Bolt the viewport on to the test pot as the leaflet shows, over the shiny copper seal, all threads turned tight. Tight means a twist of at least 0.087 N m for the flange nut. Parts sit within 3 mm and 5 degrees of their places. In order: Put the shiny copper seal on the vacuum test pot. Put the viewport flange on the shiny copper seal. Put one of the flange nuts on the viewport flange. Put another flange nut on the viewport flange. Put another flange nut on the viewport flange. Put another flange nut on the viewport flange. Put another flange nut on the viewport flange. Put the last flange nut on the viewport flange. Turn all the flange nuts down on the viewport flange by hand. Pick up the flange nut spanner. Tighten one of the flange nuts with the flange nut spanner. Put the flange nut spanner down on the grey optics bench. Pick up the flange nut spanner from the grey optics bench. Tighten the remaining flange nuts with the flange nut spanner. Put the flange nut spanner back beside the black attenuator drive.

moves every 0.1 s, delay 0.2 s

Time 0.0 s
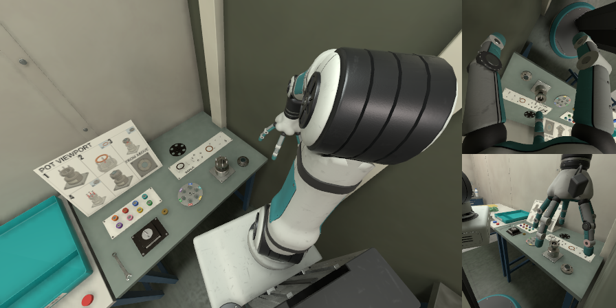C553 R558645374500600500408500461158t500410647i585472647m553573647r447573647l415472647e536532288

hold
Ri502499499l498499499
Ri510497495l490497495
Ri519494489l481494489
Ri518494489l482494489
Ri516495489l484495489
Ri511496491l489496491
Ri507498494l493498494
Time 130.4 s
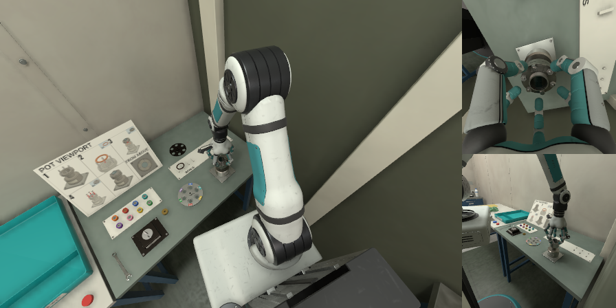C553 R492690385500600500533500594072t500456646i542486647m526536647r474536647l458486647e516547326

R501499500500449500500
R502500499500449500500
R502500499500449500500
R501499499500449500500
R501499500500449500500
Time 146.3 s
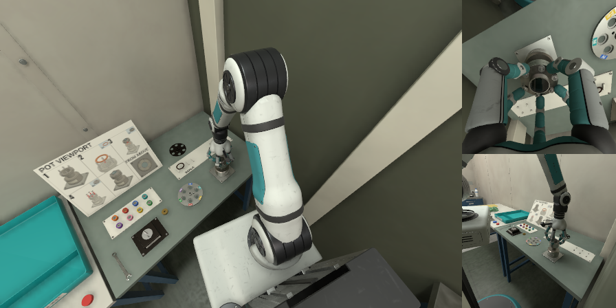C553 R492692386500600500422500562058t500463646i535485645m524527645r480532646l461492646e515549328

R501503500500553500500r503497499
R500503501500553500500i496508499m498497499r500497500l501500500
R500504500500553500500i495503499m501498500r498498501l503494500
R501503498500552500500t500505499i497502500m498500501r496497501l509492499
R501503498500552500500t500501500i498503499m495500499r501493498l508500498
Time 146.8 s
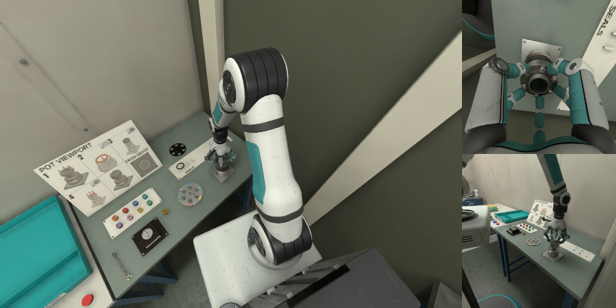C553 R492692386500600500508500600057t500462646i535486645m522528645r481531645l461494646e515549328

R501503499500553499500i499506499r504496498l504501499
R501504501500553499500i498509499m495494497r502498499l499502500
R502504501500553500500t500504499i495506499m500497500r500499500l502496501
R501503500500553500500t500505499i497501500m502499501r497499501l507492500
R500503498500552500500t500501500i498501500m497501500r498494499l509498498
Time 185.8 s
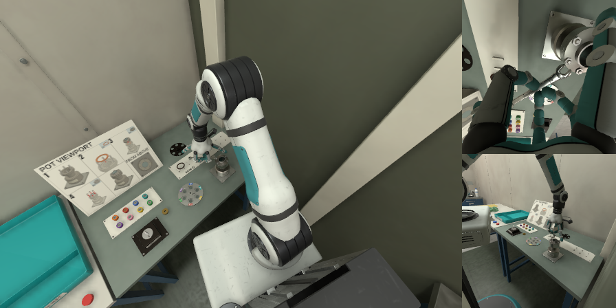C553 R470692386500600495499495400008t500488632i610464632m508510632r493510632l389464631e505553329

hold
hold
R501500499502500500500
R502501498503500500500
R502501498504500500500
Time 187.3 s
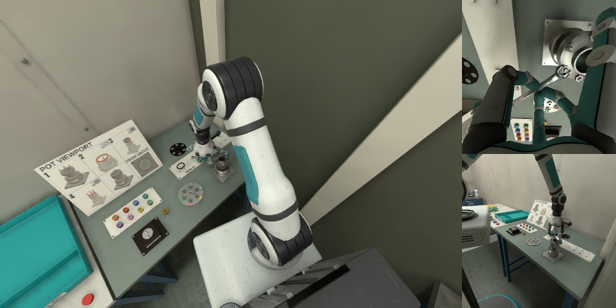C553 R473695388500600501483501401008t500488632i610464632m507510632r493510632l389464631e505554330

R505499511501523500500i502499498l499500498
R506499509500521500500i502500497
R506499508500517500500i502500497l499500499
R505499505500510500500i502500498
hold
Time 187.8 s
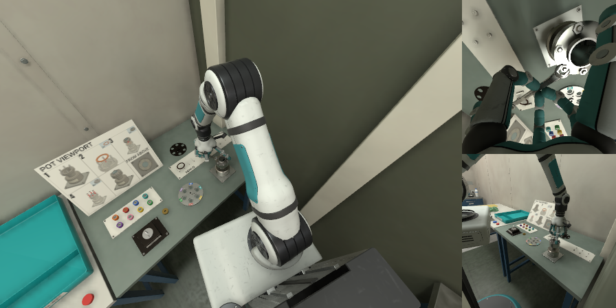C553 R474695393501600501445502417009t500488632i612464629m507510632r493511632l390465631e506556333

hold
R501499497500491500500
R499499494500484500500
R499499495500488500500
Ri498500501
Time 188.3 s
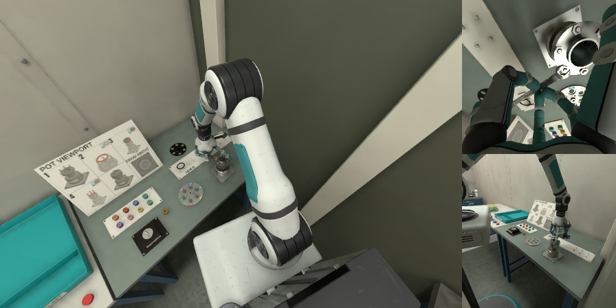C553 R474695393501600502450502414009t500488632i614463628m507510632r493511632l390464630e506556333

R499499499
R497499500
R495499501
R494499501
R496499500i501500499
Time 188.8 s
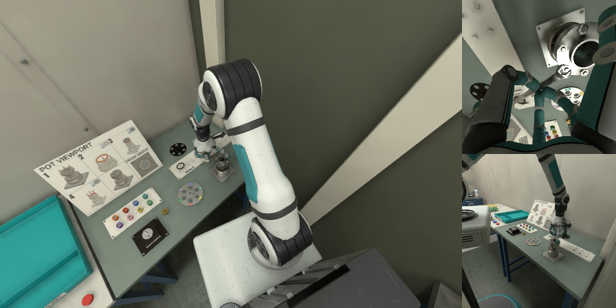C553 R472695393501600501453502412008t500488632i610464630m508510632r494510632l390464630e505556333

hold
hold
hold
R502495500503499499500
R502492500505499498500
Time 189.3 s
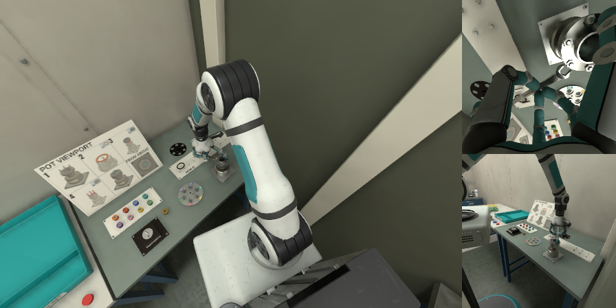C553 R471695393501600501453502412008t500488632i610464630m507509632r493510632l390464630e504556333

R506491503506498498500
R511493507505497498500
R513497510503497499500
R512502509501497500500
R507505505500498500500
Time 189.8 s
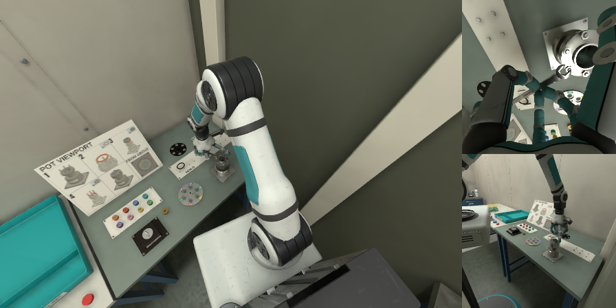C553 R474692396504599510457511410008t500488632i610464630m507509632r493510632l390464630e506554330

R503505501
R501503500
hold
hold
hold
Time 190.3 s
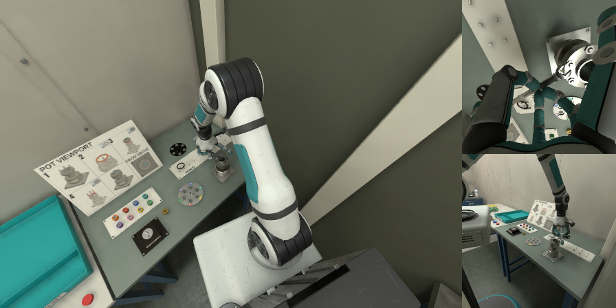C553 R476694398504599510459511410008t500488632i610464630m507509632r493510632l390464630e506555332

R501499498501499499500
R501500498
R502501498501499499500
R503501499501499499500
R504500499
R505499499
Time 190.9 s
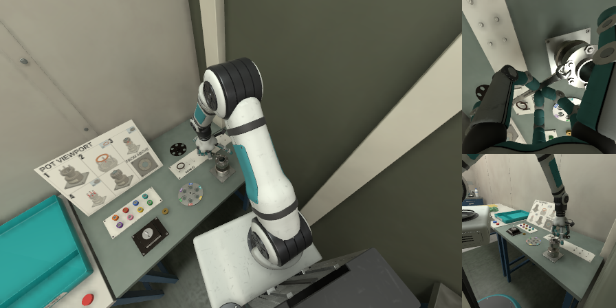C553 R476695397505599511460512409008t500488632i610464630m507509632r493510632l390464630e505555332

R506499499500501500500
R507499499500502500500
R507499502500508500500
R506499506500515500500
R505499507500517500500
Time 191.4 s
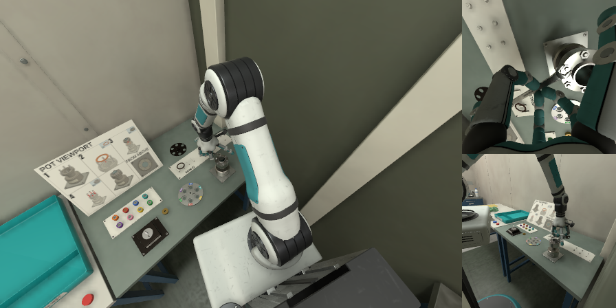C553 R479695397506599511458513410008t500488632i610464630m508509632r493510632l390464630e506555332

R504499505500514500500
R503499503500508500500
R502499501500503500500
hold
hold
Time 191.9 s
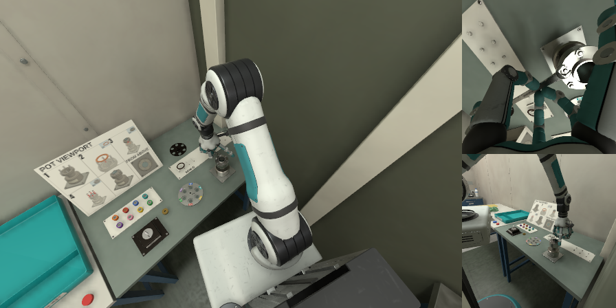C553 R480695400509599510438513422008t500488632i610464630m507510632r493510632l390464630e506556334

R502499501500504500500
R503499502500508500500
R504499503500509500500
R504499503500509501500
hold
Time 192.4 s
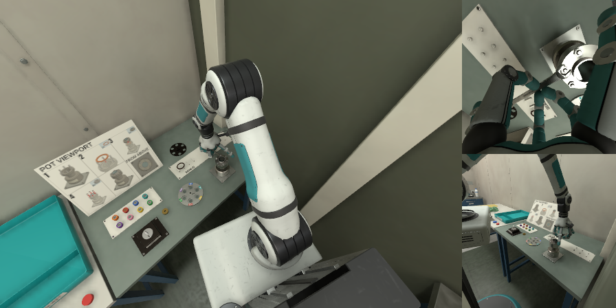C553 R481695400509599509434513426008t500488632i610464630m507509632r493510632l390464630e506557334

hold
hold
R504499502500508500500
R506499504500514500500
R505499503500510500500
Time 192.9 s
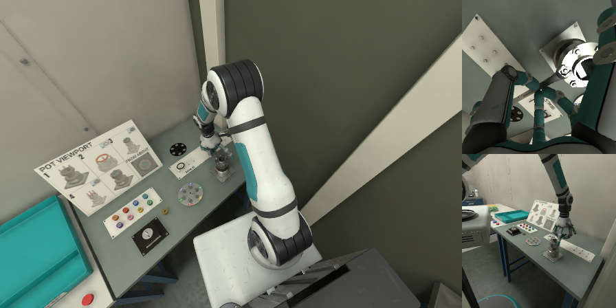C553 R481695401509599508428512432008t500488632i610464630m507510632r493510632l390464630e507557335

hold
hold
hold
R504499501500507500500
R506499503500514500500
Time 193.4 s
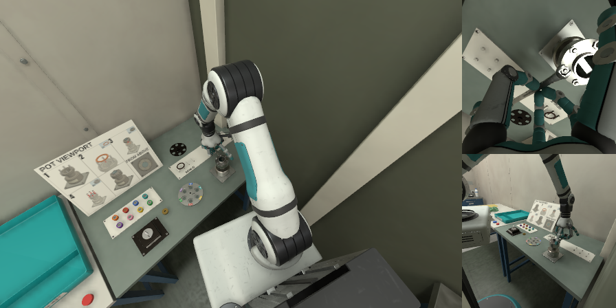C553 R483695402511599507419513442008t500488632i610464630m507510632r493510632l390464630e507558336

R505499502500511500500
R503499501
hold
hold
R504499501500506500500
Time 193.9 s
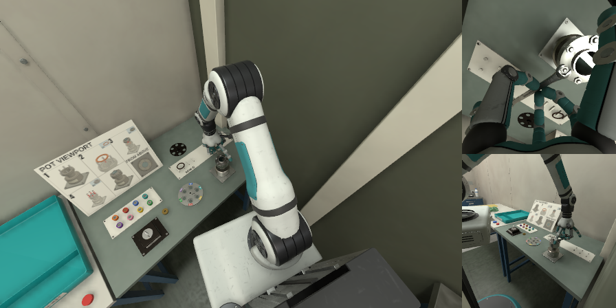C553 R484695403512599505412513454008t500488632i610464630m507510632r493510632l390464630e507559337

R506499502500512500500
R505499501500509500500
R503499500
R502499500500501500500
hold
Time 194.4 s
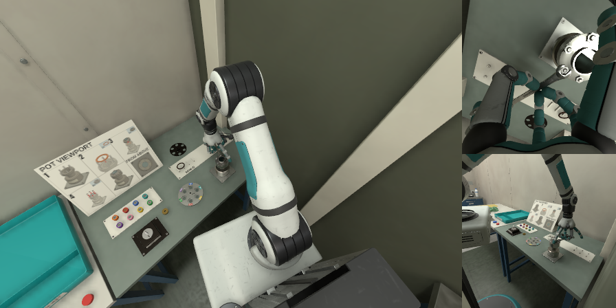C553 R485695404512599504407513464008t500488632i610464630m507510632r493510632l390464630e508559337

hold
R504499500500506500500
R506499501500511500500
R505499501500508500500
R503499500
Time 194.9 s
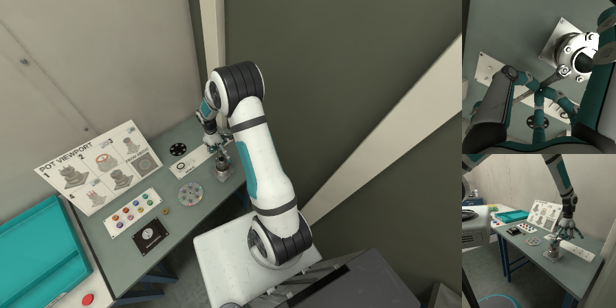C553 R486695404513599503406513469008t500488632i610464630m507510632r493510632l390464630e508559338

hold
hold
R504499500500505501500
R506499501500509501500
R505499500500507500500
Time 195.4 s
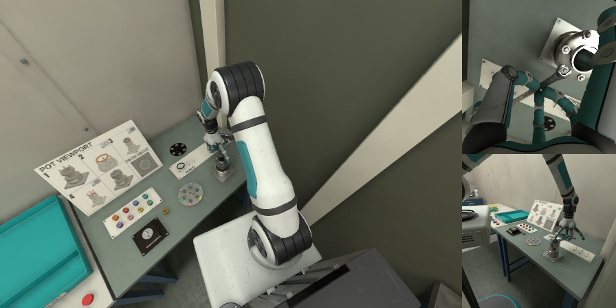C553 R487695405513599502404513476008t500488632i610464630m507510632r493510632l390464630e508560338

hold
hold
R503499500500505500500
R505499500500509500500
hold
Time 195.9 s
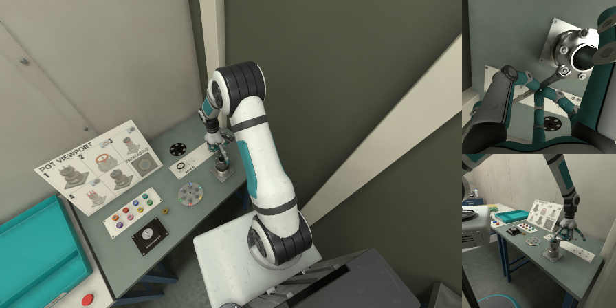C553 R488695405513599501402513485008t500488632i610464630m507510632r493510632l390464630e509560338

R503499500500502500500
hold
hold
R503499500500503500500
R504499500500506500500
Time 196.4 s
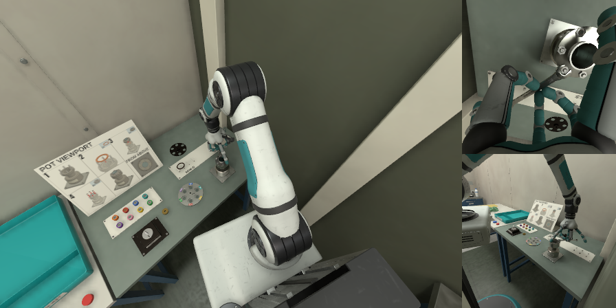C553 R489695405513599500401513493008t500488632i610464630m507510632r493510632l390464630e509560339

hold
hold
hold
R504499499500504501500
R505499500500507501500
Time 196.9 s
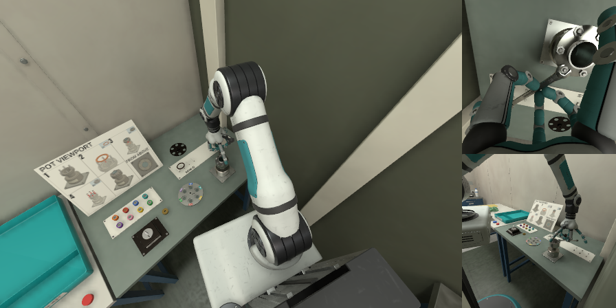C553 R490695405513599499401513498008t500488632i610464630m507510632r493510632l390464630e509560339

R505499500500505500500
hold
hold
R503500499500503500500
R504500499500506500500
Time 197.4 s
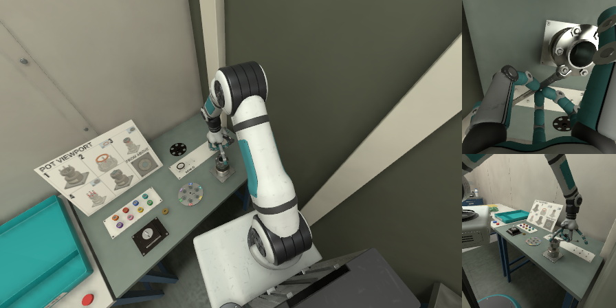C553 R491695405513599499401513505008t500488632i610464630m507510632r493510632l390464630e510560339

hold
hold
R502499499
hold
R502499499500501500500
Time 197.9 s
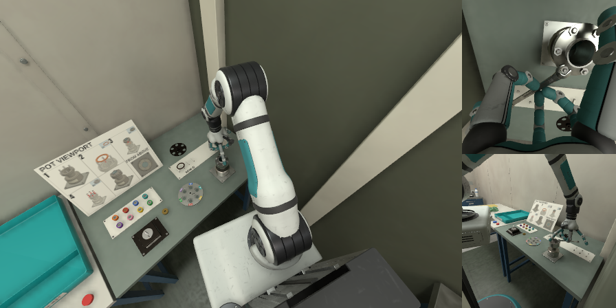C553 R491695405513599498401513510008t500488632i610464630m507510632r493510632l390464630e510560340

R503499499500503500500
R504499499500505501500
R504500499500504501500
R503500499500502500500
hold
